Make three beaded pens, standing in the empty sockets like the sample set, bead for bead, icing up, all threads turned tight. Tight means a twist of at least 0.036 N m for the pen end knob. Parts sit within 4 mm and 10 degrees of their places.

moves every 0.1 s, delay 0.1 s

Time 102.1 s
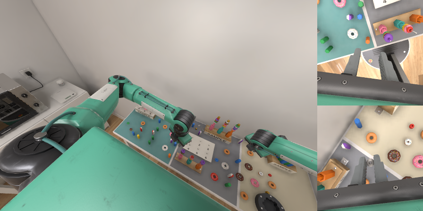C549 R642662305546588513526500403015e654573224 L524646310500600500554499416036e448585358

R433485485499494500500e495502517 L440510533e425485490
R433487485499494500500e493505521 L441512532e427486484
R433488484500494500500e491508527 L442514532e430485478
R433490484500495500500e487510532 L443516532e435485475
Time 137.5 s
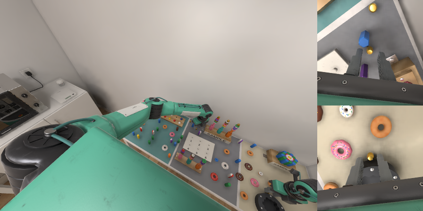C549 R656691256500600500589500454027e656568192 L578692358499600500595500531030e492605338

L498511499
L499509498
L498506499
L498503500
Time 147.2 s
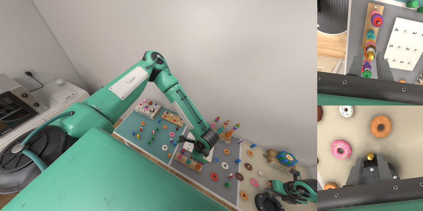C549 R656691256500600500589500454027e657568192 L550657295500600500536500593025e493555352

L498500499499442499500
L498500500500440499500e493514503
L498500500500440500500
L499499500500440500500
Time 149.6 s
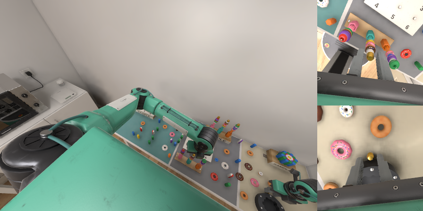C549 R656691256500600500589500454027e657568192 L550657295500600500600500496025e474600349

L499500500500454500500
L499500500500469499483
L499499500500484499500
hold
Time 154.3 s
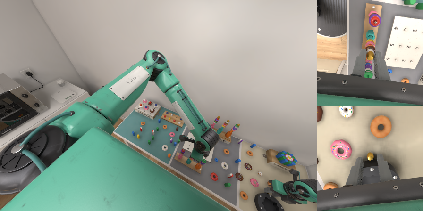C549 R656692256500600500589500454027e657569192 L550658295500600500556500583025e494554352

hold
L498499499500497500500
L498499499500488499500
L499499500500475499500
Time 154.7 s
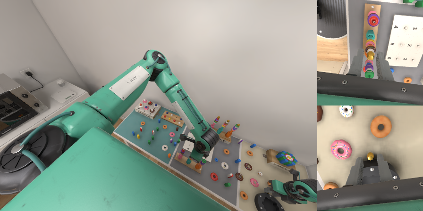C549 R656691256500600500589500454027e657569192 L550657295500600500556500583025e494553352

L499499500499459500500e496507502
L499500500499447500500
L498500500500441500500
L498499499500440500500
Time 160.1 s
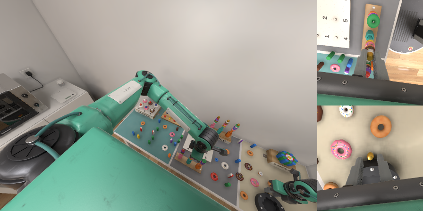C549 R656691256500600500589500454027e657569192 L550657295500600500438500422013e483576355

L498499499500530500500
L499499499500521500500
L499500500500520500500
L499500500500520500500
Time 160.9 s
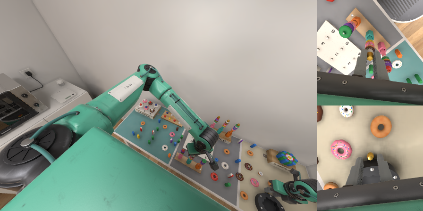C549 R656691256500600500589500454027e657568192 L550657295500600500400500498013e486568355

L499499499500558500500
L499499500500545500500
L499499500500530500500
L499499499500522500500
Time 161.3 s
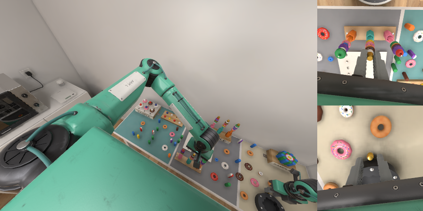C549 R656691256500600500589500454027e657568192 L550657295500600500426499568013e489562354

L499499499500520500500e503494499
L499499499500520500500
L499499500500522499500
L499500500500535499500
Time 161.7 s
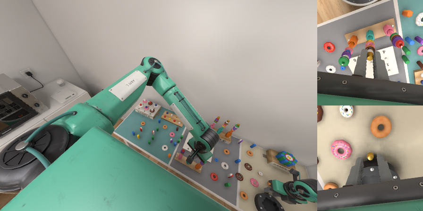C549 R656692256500600500589500454027e657569192 L550658295499600501450499587013e491561353

L498499500500547500500
L498499499500543500500e507489497
L499499499500530500500
L499499499500522500500
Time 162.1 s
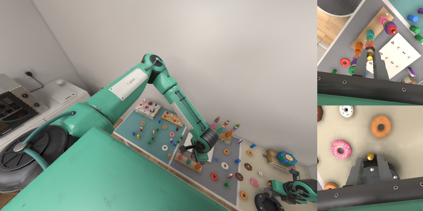C549 R656692256500600500589500454027e657569192 L550658295500600500503500600013e492557353

L499499499500520500500
L499499499500519500500
L499499499500520500500
L499499500500521500500
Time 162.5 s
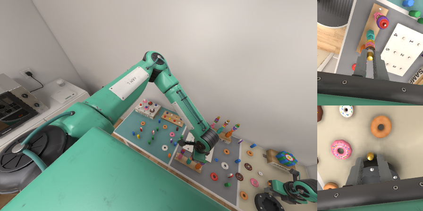C549 R656691256500600500589500454027e657569192 L550658295500600500533500594013e494555352

L498499500500521500512
L498499499500514500500
hold
L499500500
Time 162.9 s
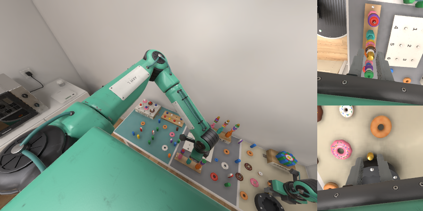C549 R656692256500600500589500454027e657569192 L550658295500600500557500582025e494553352

hold
hold
L498499499500498499500
L498499499500489499500
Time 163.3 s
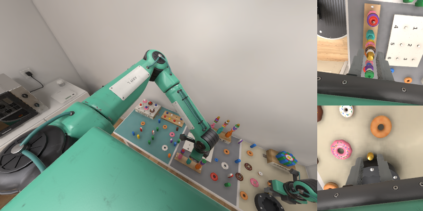C549 R656692256500600500589500454027e657569192 L550658295500600500558500582025e494553351

L499499500500476500500e498505501
L499499500500460500500
L499499500500449500500
Re500499502 L498498500500443499500e494511503
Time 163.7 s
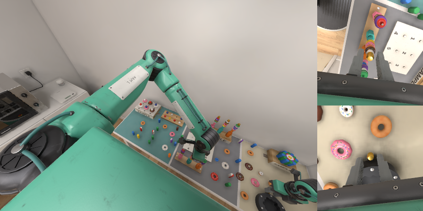C549 R656690256500600500589500454027e657568191 L550656295500600500528500596025e493554352

L498500500500442499500
L499500499499442499500
L499500499499442500500e494515502
L499499500500442500500
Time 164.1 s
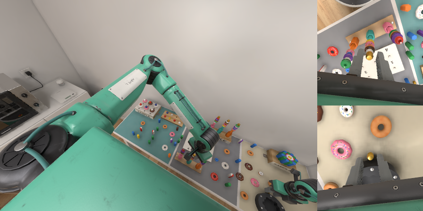C549 R656690256500600500589500454027e657568192 L550657295500600500449500586025e490560354

L499499499500444500500
L498500499500455500500
L498499500500470500483
L498499500500485500500
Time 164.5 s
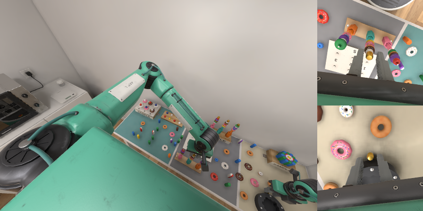C549 R656691256500600500589500454027e657569192 L550657295499600500404499527025e488566354

hold
L499500499500499500500
hold
hold
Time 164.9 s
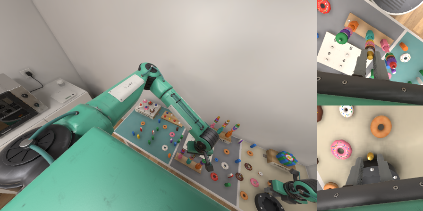C549 R656691256500600500589500454027e657569192 L550657295499600500401499514013e487568354

hold
L499500500500511499500
L499500500500524499500e503491500
L499500500500539499500
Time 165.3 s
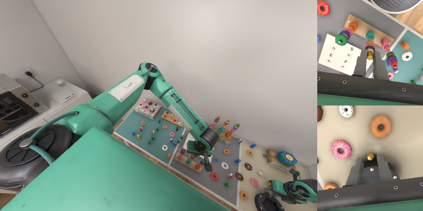C549 R656691256500600500589500454027e657569192 L550657295500600500403500523013e487567354

L499500499500548499500
L498500499500546500500
L498500499500538500500
L499500500500526500500
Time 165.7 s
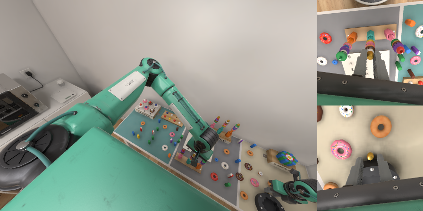C549 R656691256500600500589500454027e657569192 L550657295500600500434500575013e489562354

L499500500500516500500
L499500500500512500500e503495499
L499500499500511499500
L499500499500511499500
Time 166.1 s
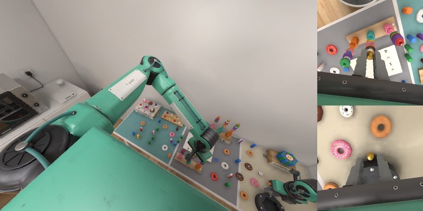C549 R656691256500600500589500454027e657569192 L550657295500600499455501589013e491560354

L498500499500512500500
L498500500500520500500
L499500500500528500500
L499500499500533500500
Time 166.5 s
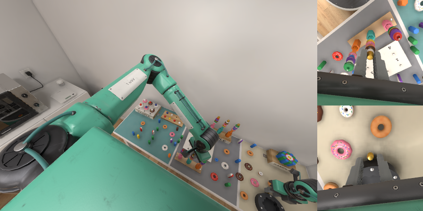C549 R656691256500600500589500454027e657569192 L550657295500600499478501597013e491558353

L499500499500534500500
L498500499500534500500e506490497
L498499499500532500500
L499499499500525500500
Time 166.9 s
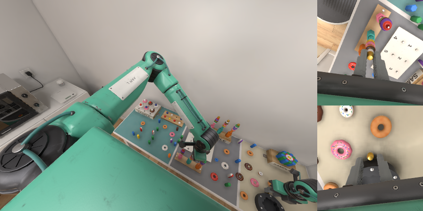C549 R656691256500600500589500454027e657569192 L550658295500600499525501597013e493555352

L499499499500516500500
L498499500500495500500
hold
hold
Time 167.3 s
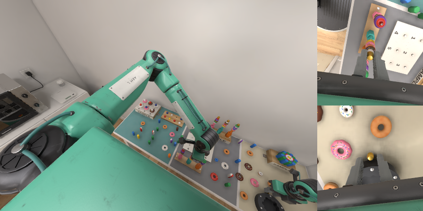C549 R656691256500600500589500454027e656569192 L550658295500600500535501594013e494554352

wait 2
R499504499
R499509499
R499510499
R499508500
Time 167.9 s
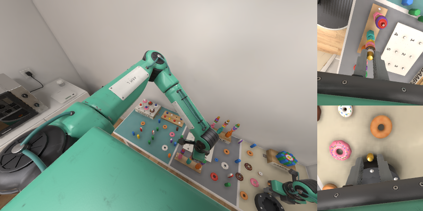C549 R656694256500600500589500454027e656570194 L550658295500600500534500594013e494554352

R499505500
R498503500500500500481 L498499501501500499512
hold
hold
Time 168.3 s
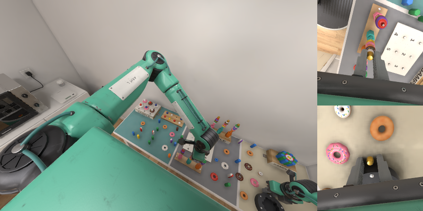C549 R656696256500600500589500454015e656571195 L550658295500600500534500594018e494554352

hold
R499498499 L499498500
R499490499 L499492502
R498479500500497500500 L500485506500499500500
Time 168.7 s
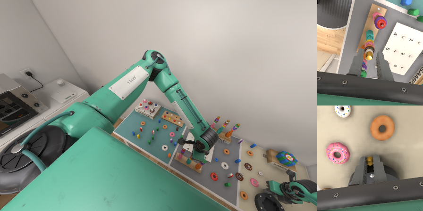C549 R656696256500600500589500454013e656571195 L550657296500600500534500594025e493554352

R492467502500487500500 L504485521499493498500
R485461504500476499500 L509490537499485496500
R478461507500468499500 L513497551499475494500e472501512
R474465509500464500500 L515502556499468492503e472506511
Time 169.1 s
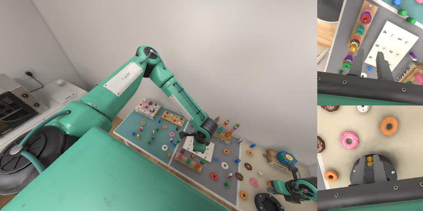C548 R652683258501600501597500476013e656567189 L553652307504600500520499598025e487551355

R472472509499463500500e501490503 L515507555500466491500e477509508
R471477509499462500500e502490508 L514509551501465491500
R472479510500461500500e501496508 L513509548502465491500
R472483509500462500500e501502504 L512511546504465491500
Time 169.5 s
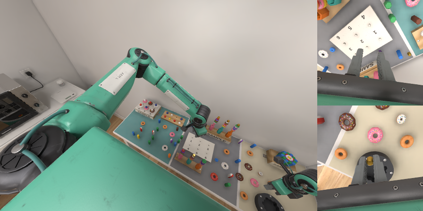C549 R642672261501600500595499530013e657562188 L559656329515599504471500596028e477554358

R472484509500462500500 L511513546505464492500
R472486509500462500500 L511514545506464492500
R472486510500462500500 L510516546507464493500
R472488509499461500500 L509520545508465494500
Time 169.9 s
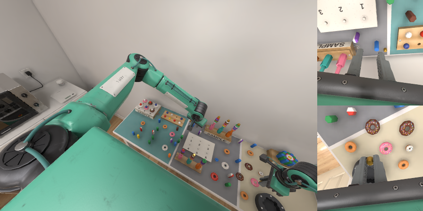C549 R630665266500600501566499575013e657561190 L564661348519596520427500569028e475560359

R473489509499462500500 L508523545508465495500
R472490509500462500500e502495523 L508527545509465496500e525528487
R473490509500462500500e501494524 L507534542508467497500e530532483
R472490509500461500500e501493525 L506539537508470498500
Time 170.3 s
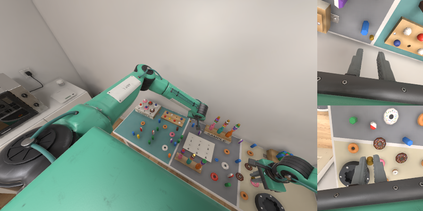C549 R619661269500600500516500599013e658561197 L568672367510592539403500525028e482571356

R472492509500462500500 L502540526506477499500
R471491510500462500500 L501534515505485500500
R471492509500462500500 L500526506503493500500
R470492509500462500500e497493533 L500517501
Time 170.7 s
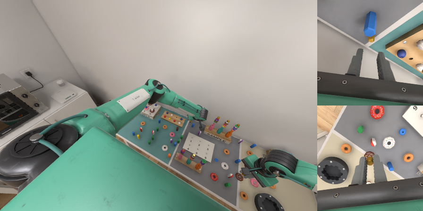C549 R608659273500600500462500592013e658559207 L569688377498588547400500495028e492585348

R470492510500462500500e496493534 L499508499
R470492511500462500500e494495536
R468493511500462500500e492496537
R468494510500462500500e491493538 L499499499
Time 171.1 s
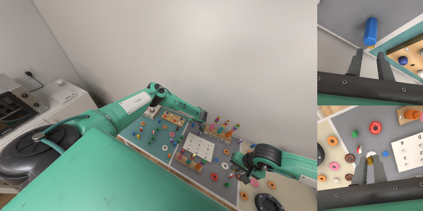C549 R596656278500600500419500559013e656556220 L570691378498588547400500495028e494588345

R466494511500462500500
R464494512500462500500
R460494513500462500500
R459494514500464500500
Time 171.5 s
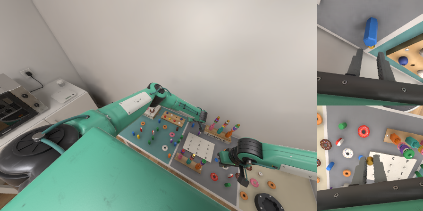C549 R582654283500600500400500508013e651554237 L570691378498588547400500495028e494589345

R460496514500471500500
R463498512500480500500e477499540
R471500509500490500500e482500530
R480500506
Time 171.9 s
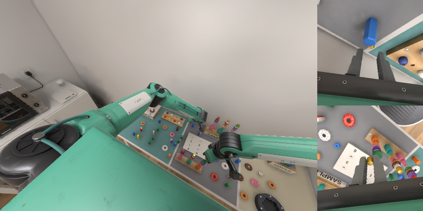C549 R567652288500600499405500470013e643553255 L570691377498588547400500495028e494588345

R490500503
hold
hold
hold
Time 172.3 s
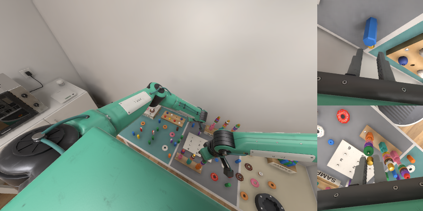C549 R563652290500600500405500470013e639553260 L570691377498588547400500495028e494588345

R499500499500499500500
hold
R500500498
R501501497
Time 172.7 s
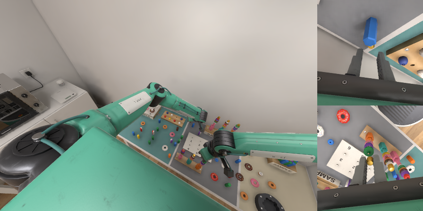C549 R564653290500600499405499469013e639553260 L570691377498588547400500495028e494588345

R501502495
R501503495500500499500
R500504496
R499505498
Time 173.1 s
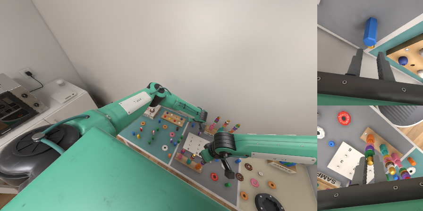C549 R564654288500600499405500469013e640554259 L570691377498588547400500495028e494588345

R499505499
R499505500
R499505499
hold
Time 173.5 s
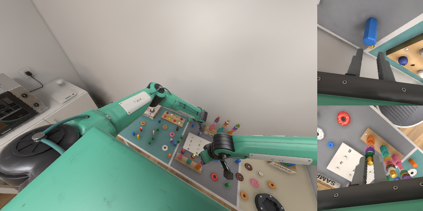C549 R564656288500600499405500469013e639556260 L570691377498588547400500495028e494588345

R499499499
hold
hold
hold
hold
